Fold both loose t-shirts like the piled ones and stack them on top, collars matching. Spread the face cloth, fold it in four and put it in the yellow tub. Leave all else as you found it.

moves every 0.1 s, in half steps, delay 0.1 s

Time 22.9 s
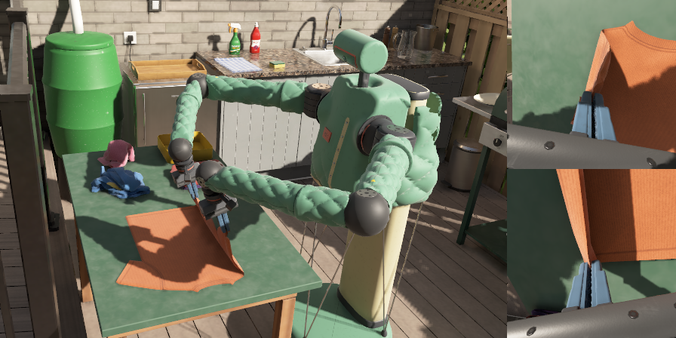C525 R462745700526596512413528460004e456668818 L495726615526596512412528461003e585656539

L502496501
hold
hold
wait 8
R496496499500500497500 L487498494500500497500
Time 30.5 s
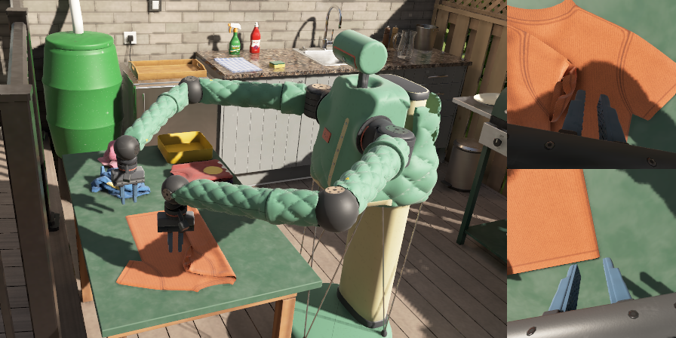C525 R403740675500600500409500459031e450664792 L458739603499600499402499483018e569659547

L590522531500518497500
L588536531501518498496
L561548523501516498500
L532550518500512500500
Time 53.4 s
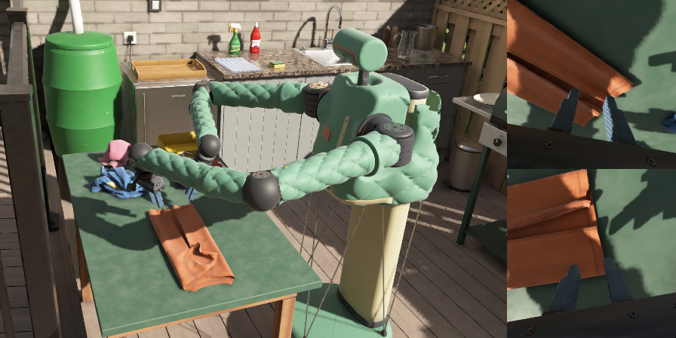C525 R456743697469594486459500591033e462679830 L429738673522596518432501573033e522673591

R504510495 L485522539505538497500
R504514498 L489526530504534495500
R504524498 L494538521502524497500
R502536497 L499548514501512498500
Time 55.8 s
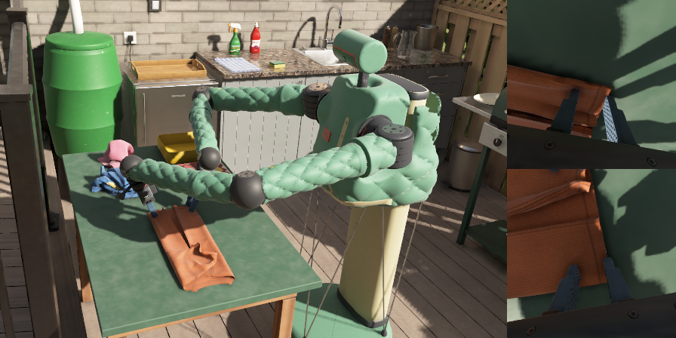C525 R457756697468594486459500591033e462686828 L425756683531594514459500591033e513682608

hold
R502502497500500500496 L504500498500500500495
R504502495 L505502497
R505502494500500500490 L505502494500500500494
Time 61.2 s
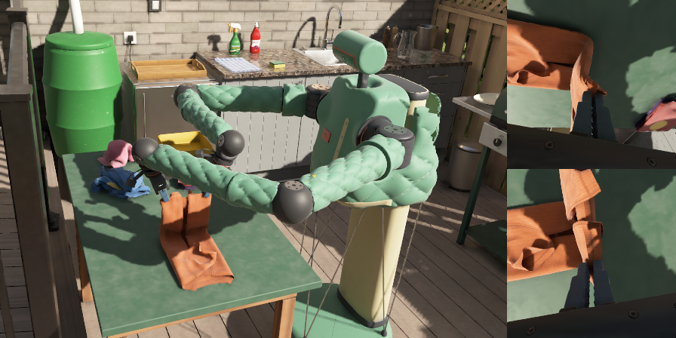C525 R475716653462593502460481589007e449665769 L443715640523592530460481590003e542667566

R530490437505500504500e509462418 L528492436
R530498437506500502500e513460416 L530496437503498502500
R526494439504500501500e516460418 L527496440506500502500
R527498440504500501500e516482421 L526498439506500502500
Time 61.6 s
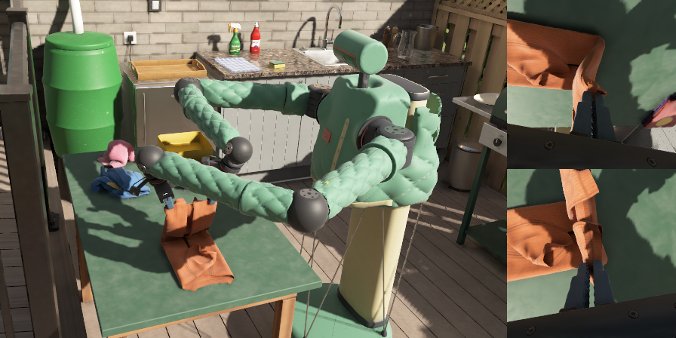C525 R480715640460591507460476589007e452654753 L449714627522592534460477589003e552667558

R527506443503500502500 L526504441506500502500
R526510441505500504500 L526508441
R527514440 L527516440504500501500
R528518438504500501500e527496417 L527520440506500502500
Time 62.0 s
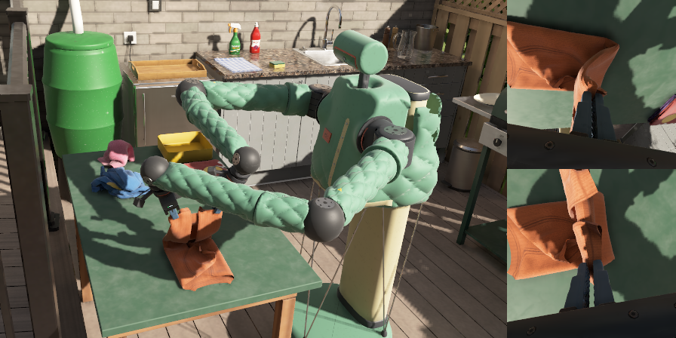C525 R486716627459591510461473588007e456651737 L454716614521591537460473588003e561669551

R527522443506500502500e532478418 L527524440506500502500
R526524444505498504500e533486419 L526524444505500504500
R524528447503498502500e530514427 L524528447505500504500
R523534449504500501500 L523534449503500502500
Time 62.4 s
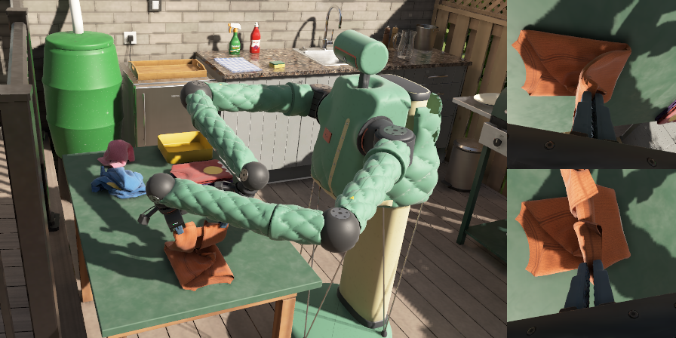C525 R492722614457589513461469586007e462647721 L460722601519589541461469587003e571673546

R521538451506500502500 L521538451504500501500
R522544453505500504500 L522544453506500502500
R520546462505500504500 L518548461508500503500
R518550468505500504500 L516548467505500504500e512528497
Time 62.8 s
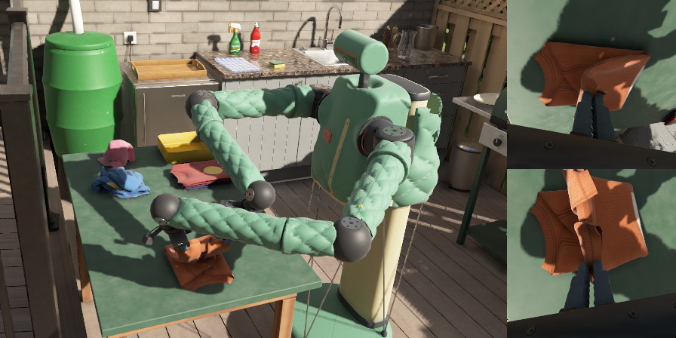C525 R496731604456588517462465585007e468652708 L464731591518588544462465585003e578677542

R513554474505500504500 L513552474505500504500e507530501
R510556477506500502500 L510556477505500504500e506532502
R509556482506500502500 L509558482506498502500e502534504
R508554486 L508554486506500502500
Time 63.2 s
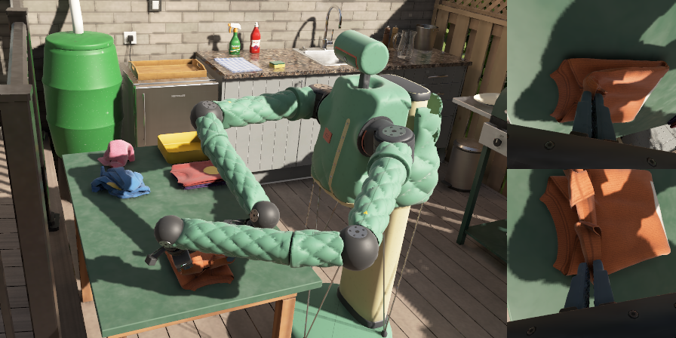C525 R498743598454586521462460584007e473658699 L467742585516586548463461584003e583682541

R506542492503498502500 L505544491
R504530498 L504532498503500502500
R503516500 L502514501
hold
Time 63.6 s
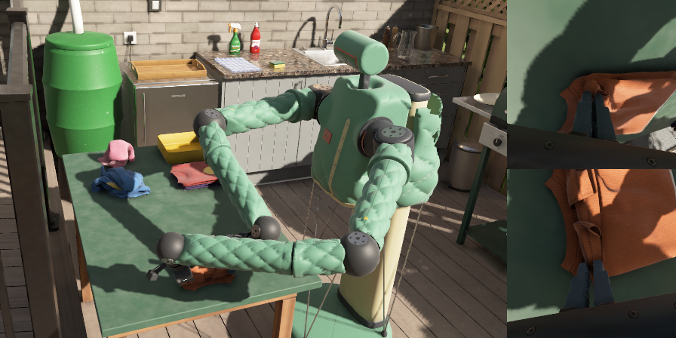C525 R499751596453585522462457582007e476664694 L468751583515585551463457582003e585687541

L500496503
R502496504
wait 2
R500498503 L500496503
R499496504
hold
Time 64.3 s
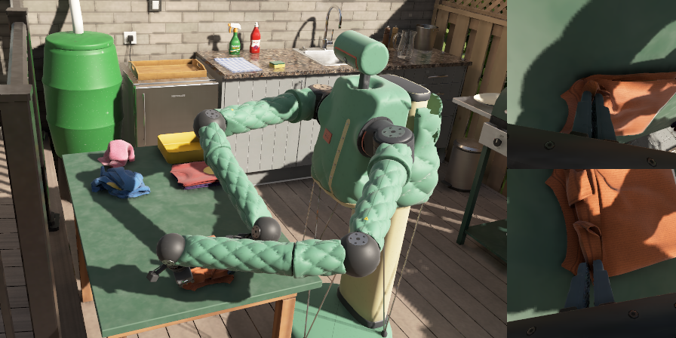C525 R499752596453585522462458582007e476665694 L468752583514585551463457582003e585687541

hold
R502498504
hold
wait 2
R505492494500502500523 L504492495498500499527
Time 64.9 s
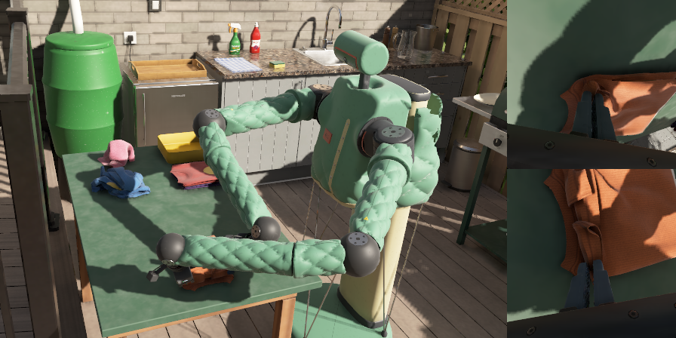C525 R499752597453585522462458582007e476665695 L468752583514585551463457582003e585687541

R507488488 L506488489
R506490489 L505490491
hold
L502496501
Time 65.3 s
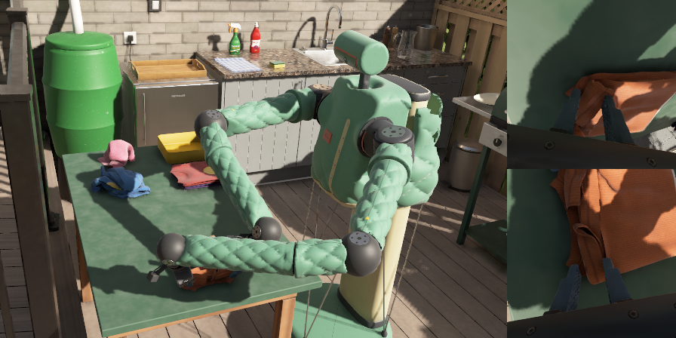C525 R500751594453585523463458583030e477664693 L468751581515585550463458583030e585687541

hold
hold
R503496502
hold
hold
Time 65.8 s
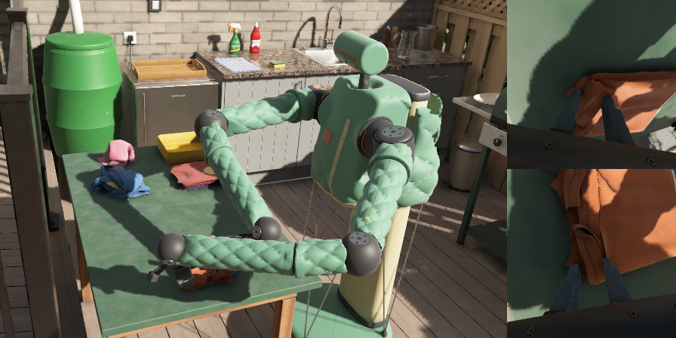C525 R500751595453585523463458583030e477664693 L468750581515585550463458583030e585687541

hold
R507494485496500499500 L508494486496500499500
R514488470491500498496 L515488471492500497497
R516470467482498496500 L519470466483500492500
R510456477475498493491 L516454477477502487492
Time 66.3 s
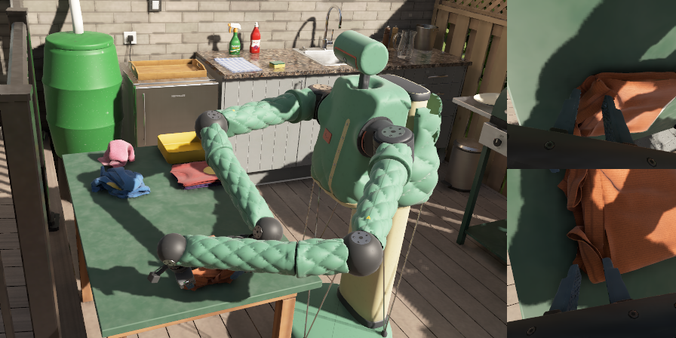C525 R501750591454586520463460584030e479665691 L470750578516586548462460584030e587686540

R498454496471498492500 L507450498474502485500
R490464515471498492497 L499462517474502485496
R483478535474498495500 L491478537478502485500e443482524
R478488547478500495500 L486486550482502488500e440486527
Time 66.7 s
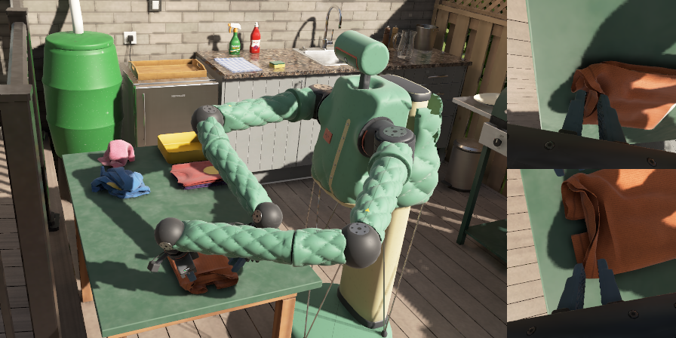C525 R501742589458591503460478589018e473662700 L471742576525591533460478589018e583679541

R479494549485500496500 L486494550487500490500e442496528
R482496542490500497500 L488494544491500493500
R490496525 L495496526
R498498512497500500497 L500496513498500499497
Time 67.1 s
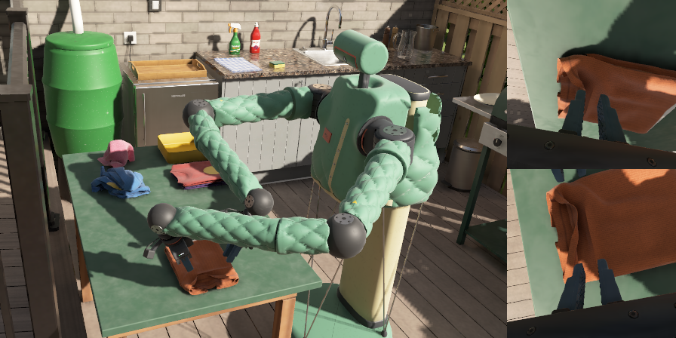C525 R497741598460592492459490591018e465662713 L468741585532592524459491591018e574676544

L502498501500500500497
L502496501500500500497
hold
R500496503
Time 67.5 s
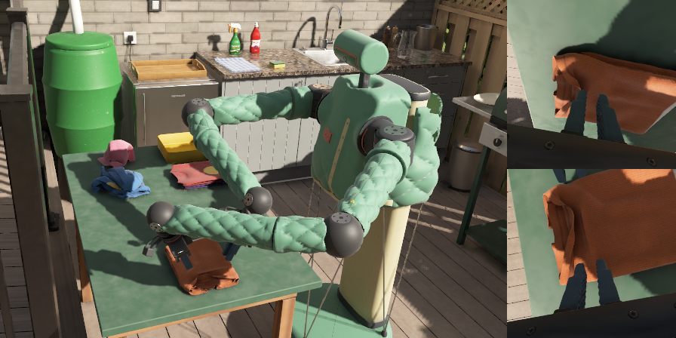C525 R496741599460591491459491591015e464662715 L468741586533592523459491591015e573676545

hold
hold
hold
hold
R514500483498500496505 L509500482496500502505
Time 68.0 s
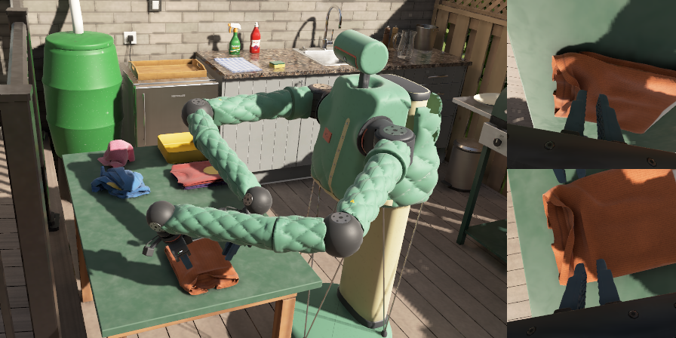C525 R496741599460591491459491591015e464662715 L468741587533592523459491591015e573676545

R526504464495500491511 L517506460490500503511
R533516455492500488500 L521516448486500502500
R531528458492500488500 L517528452485500503500
R522540472495500491500 L510538467489500501500
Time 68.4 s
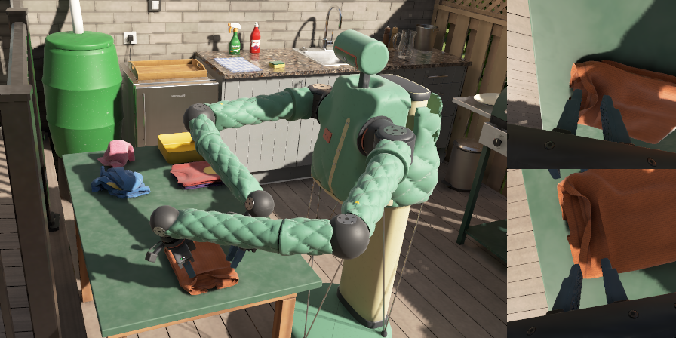C525 R501743592466593488459497591026e466666711 L471743578532593517459497591026e576675543

R510544487 L505544484
R504542498 L502542497
R503534500 L503534500
R503518500 L502518501
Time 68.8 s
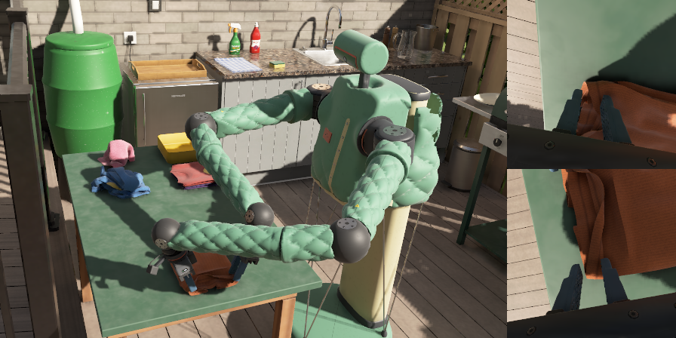C525 R503752589469594487459500591026e468673708 L472753575532594514459500591026e578678543

hold
hold
hold
R500498503
L502498501
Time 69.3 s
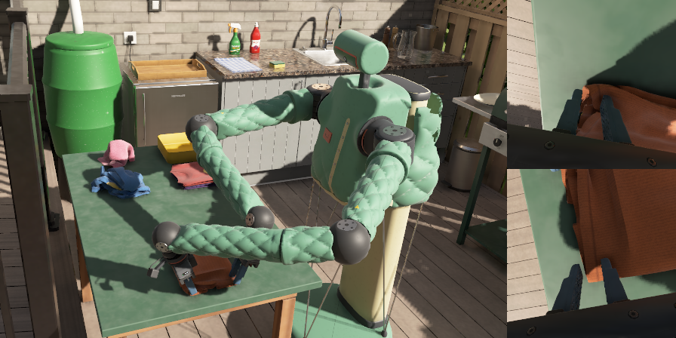C525 R503754588469594486459500591026e468675708 L472754574531594514459500591026e578679543

R500500503 L502500501
R503500502
R503502502 L500500503
L500500503
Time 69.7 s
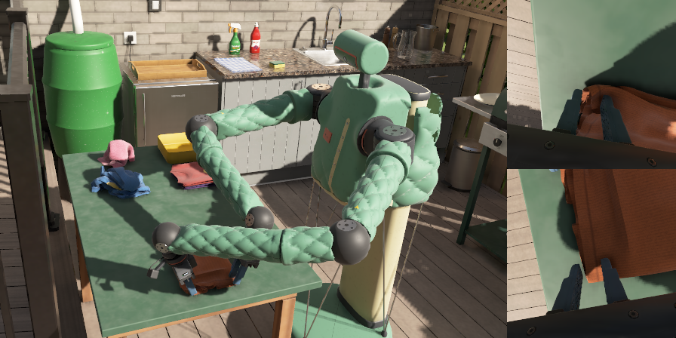C525 R503755589469594486459500591026e468675708 L472755574531594514459500591026e578680543

R500500503 L500502503
R500502503
hold
R500498503500500500494 L503498502499500502495
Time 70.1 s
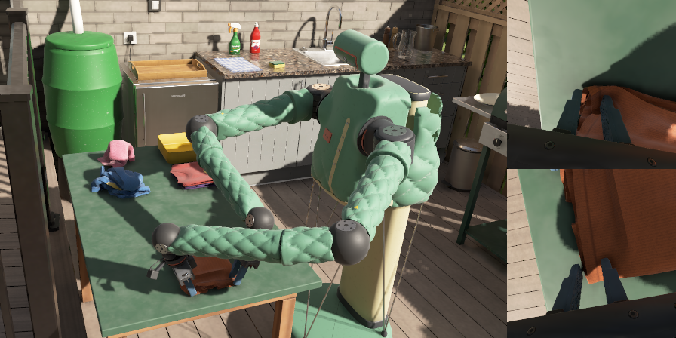C525 R503755589469594486459500591026e468676708 L472756574531594514459500591026e577680543

L502500504
R499500504498500499490 L501500506500500500493
R499500507 L499500507
R499500507499500502494 L499498507500500500495
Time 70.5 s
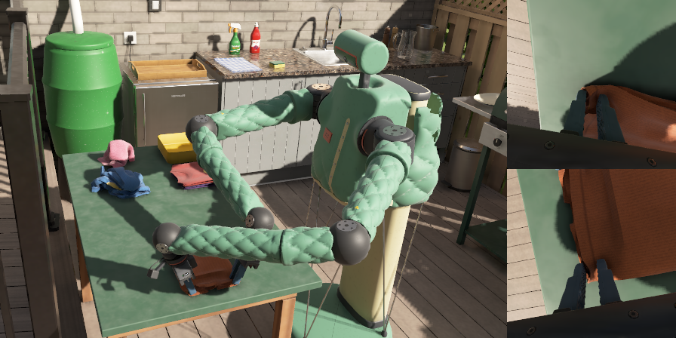C525 R503756589469594486459500591016e468676708 L472756575531594514459500591015e578680543

R498500506 L499500507
R498500506500500500497 L501500506498500499497
L501498506
R499500507500500500495 L499500507500500500495
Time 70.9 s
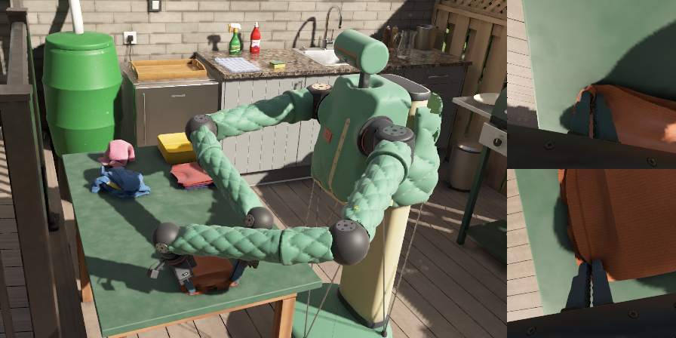C525 R503756590469594486459500591005e467676709 L472756576531594514459500591006e577680543

R499500507 L499500507
R499500507
hold
hold
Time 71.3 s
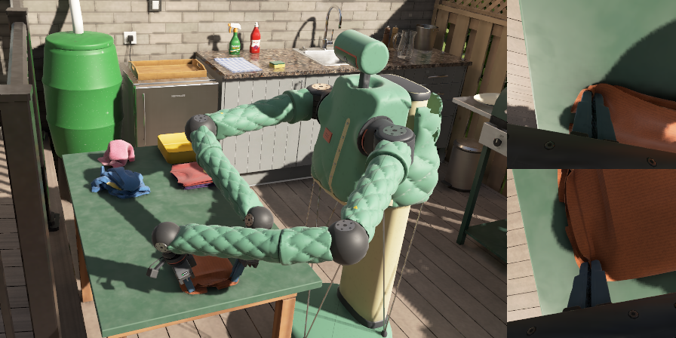C525 R503756590469594486459500591002e467676709 L471756576531594514459500591002e577680544

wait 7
R499484504504502501500 L498484506503500502500
R499468507508502503500 L497466508508500503500
R500448510512500504500 L495448509512500504500
R499438514513500506500 L496438512513500506500
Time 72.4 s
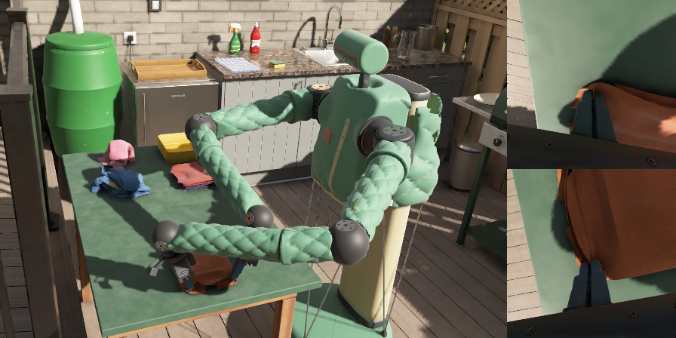C525 R502753591468594489459497591002e467674709 L471753577530594516459497591002e577680543

R495434519513500506500 L495434519512500504500
R493434525511500506500 L493434525509500505500
R489438530509500505500 L488436531509500505500
R487440533508500503500 L487438533509500505500
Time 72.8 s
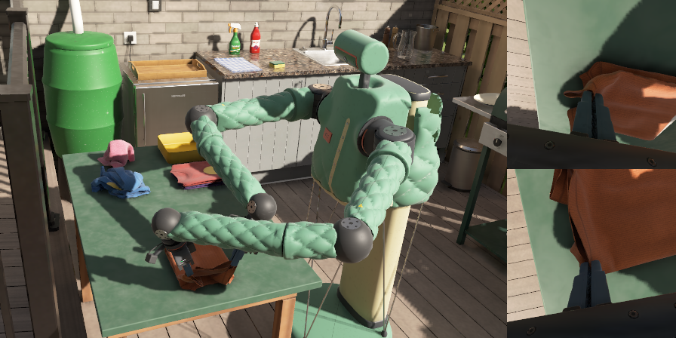C525 R501741594464593497459488591002e467665708 L469741580526593524459488591002e579677542

R486440534506500502500 L487440536
R486440537 L486440537504500501500
R486442540 L485440542e468482515
R484442543502500501500 L482440545
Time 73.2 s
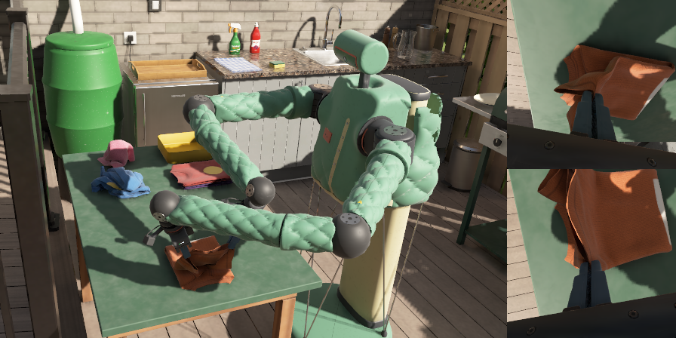C525 R498729601463593500460484590002e465657713 L466729586525593528460483590002e577674543

R483454548 L483452548
R482466549 L482468549
R482488549 L482488549
R482508542 L484508543502500501500
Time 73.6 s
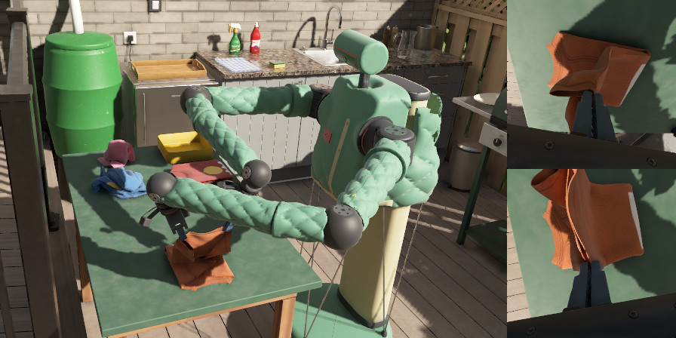C525 R495720610462593501460483590002e461651722 L462720595524593529460483590002e571670545

R495528516506500502500 L495526516504500501500
R506540489508500503500 L507538488508498503500
R519550466509500505500e524526437 L516550467509498505500
R520554462509500505500 L521558461509500505500
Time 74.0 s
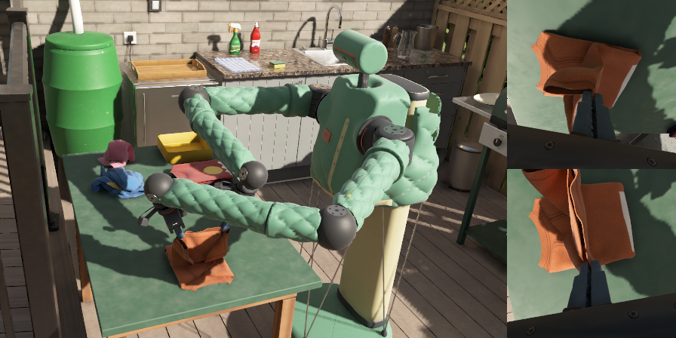C525 R493725613461592503460480589002e460653723 L461725599524592531459480589002e570673546

R519556464509500505500 L517558465509500505500
R515556471508500503500 L516556470508500503500e517530495
R513554474508500503500 L513552474506500505500
R514552476508500503500 L513552474506500505500
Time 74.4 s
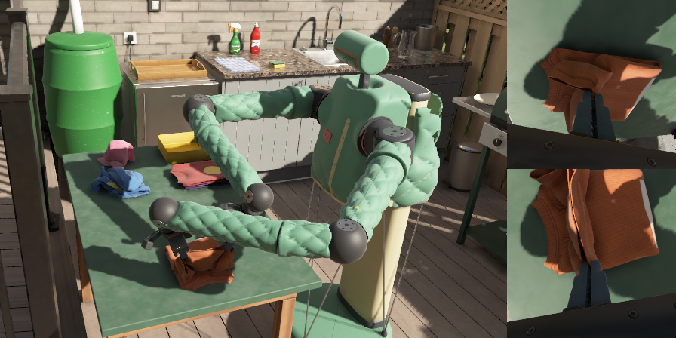C525 R496737605459591509461473588002e466658711 L464737591521590537460473588002e576680544

R511548476508500503500 L513548474508500503500
R512544479505500504500 L512544479508500503500
R510534485503500502500 L508534486
R507524491503500502500 L506524492503500502500
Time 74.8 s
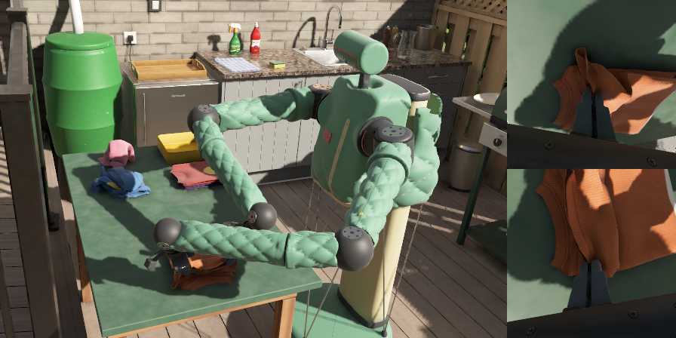C525 R499748600457589514462468586002e471664703 L466748585518589542461468586002e581685542

L504510498
R502502501
L502496501
hold
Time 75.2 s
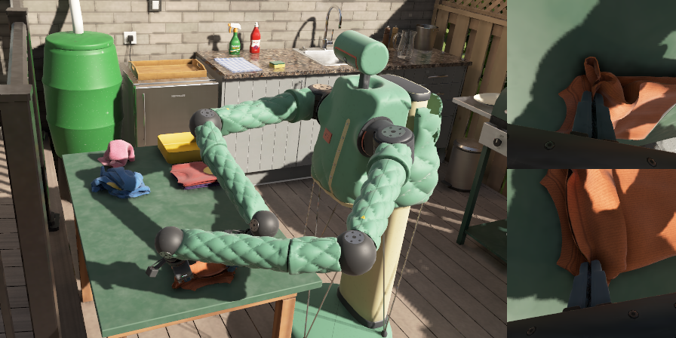C525 R499751598456588515462466586002e472666700 L467751584518589543461466586002e582687542

hold
hold
hold
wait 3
R508482493498500499500 L504482495498500499500
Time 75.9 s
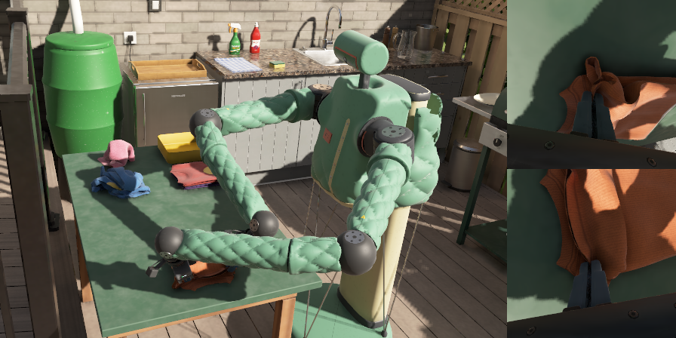C525 R499752598456588515462466586002e472666700 L467751584518589543461466586002e583687542

R511466486497500498500 L507466488497500498500
R509448489492500497500 L506448489495500496500
R503440500492500497500 L504438498494502495500
R494432513492500497500 L497432513491502495500
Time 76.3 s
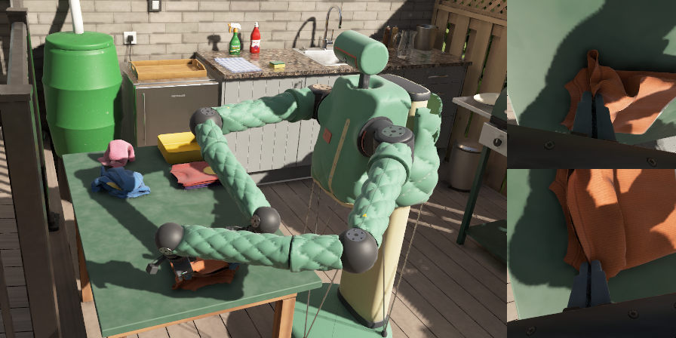C525 R501746596457589513461469587002e472664700 L468746582519589541461468586002e583684541

R491432524492500497500 L490432525491500495500e464472513
R487434533492500497500 L487432533492500497500e460470515
R487436538492500497500 L486434537492500497500
R485440542492500497500 L485440542492500497500
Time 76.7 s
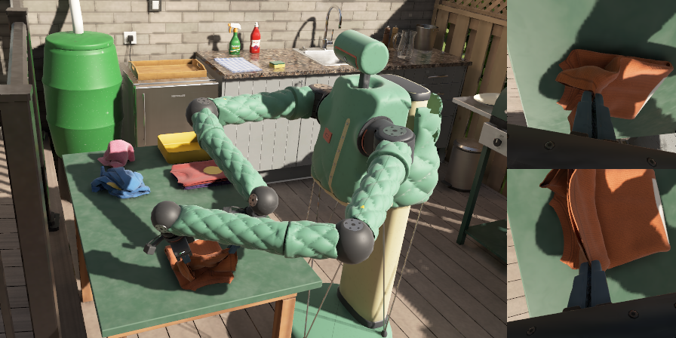C525 R499733600459591508460475588002e468657707 L466733585522591536460475588002e579677542

R483444540492500497500 L485442542492500497500
R482446542492500497500 L484446543492500497500
R482446545492500497500 L483446548492500497500
R482450552492500497500 L481450554492500497500
